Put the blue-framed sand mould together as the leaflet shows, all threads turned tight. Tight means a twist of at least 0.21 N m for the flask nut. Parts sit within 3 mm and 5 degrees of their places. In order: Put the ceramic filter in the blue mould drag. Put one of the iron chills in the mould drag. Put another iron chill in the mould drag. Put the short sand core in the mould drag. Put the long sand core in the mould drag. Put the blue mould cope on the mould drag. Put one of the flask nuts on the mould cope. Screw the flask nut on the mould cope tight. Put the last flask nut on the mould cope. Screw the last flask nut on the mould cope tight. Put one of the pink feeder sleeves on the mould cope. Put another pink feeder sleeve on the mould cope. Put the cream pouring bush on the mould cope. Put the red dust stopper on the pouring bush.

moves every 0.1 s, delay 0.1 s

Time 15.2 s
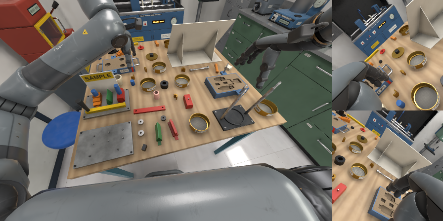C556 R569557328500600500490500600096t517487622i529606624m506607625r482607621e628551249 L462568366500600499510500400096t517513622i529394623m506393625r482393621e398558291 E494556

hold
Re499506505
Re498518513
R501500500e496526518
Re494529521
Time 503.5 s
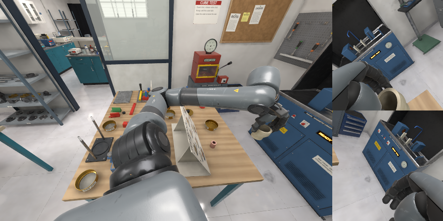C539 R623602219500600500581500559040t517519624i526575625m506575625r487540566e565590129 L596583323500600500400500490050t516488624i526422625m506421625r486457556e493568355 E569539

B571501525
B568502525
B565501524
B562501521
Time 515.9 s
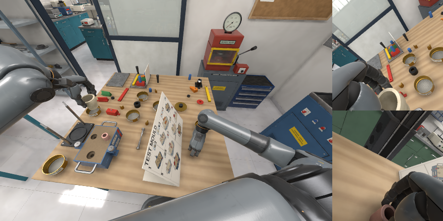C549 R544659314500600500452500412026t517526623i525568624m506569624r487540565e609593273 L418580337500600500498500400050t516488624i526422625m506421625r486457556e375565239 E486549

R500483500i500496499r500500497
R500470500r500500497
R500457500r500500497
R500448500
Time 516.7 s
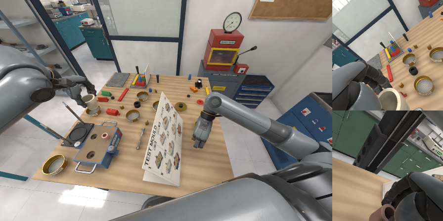C549 R543626315500600501448501414026t517526624i525568624m506569625r487541558e616577277 L418580337500600500498500400050t516488624i526422625m506421625r486457556e375565240 E486549

R496446514499513500500
R495447518499517500500r500501499
R494448522500521500500
R493451524500523500500
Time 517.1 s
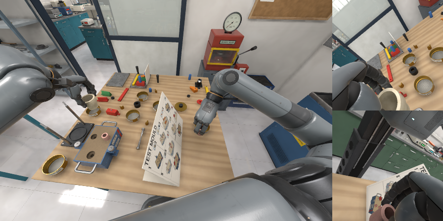C549 R542605320500600500434500425026t517526624i525568625m506569625r486542556e616572280 L418580337500600500498500400050t516488624i526422625m506421625r486457556e375565240 E486549

R492452525500524500500
R493458522499521501500
R495468517500516501500
R497481510500510501500
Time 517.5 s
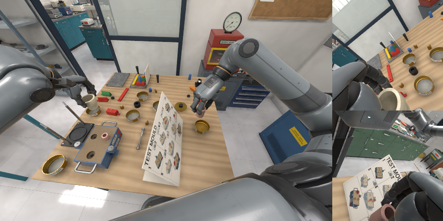C549 R538583331500600500411500454026t517526624i525568625m506569625r486543556e615564286 L418580337500600500498500400050t516488624i526422625m506421625r486457556e375565239 E486549

R499492505
R500498501500501500500
hold
hold
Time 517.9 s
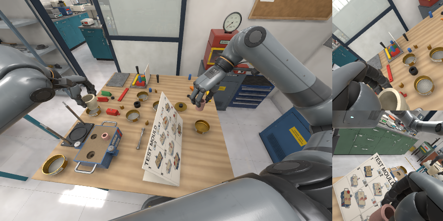C549 R538580333500600500409500460026t517526624i525568625m506569625r486543556e615563287 L418580337500600500498500400050t516488624i526422625m506421625r486457556e375565240 E486549

B500500503
B500500512
Lt502486498i501506499m499507498 B500500527
L499500499 B500500542
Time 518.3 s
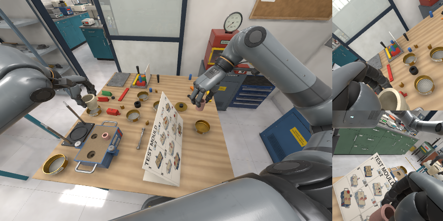C549 R538580333500600500409500459026t517526624i525568625m506569625r486543556e614563288 L418580337500600500498500400050t516488624i526422625m506421625r486457556e374565238 E486549

L497500499 B500500553
R497500500 B500500561
L498500499 B500500568
B500500573
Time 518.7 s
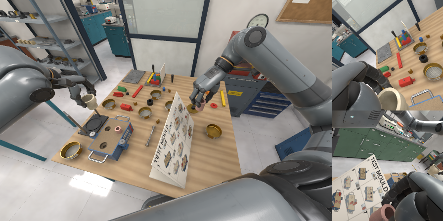C549 R538580333500600500409500459026t517526624i525568625m506569625r486543556e613563290 L418580337500600500498500400050t517487624i526421625m506421625r486457556e374565236 E486549

R500499499 B500500575
B500500575
B500500572
L500499499 B500500566
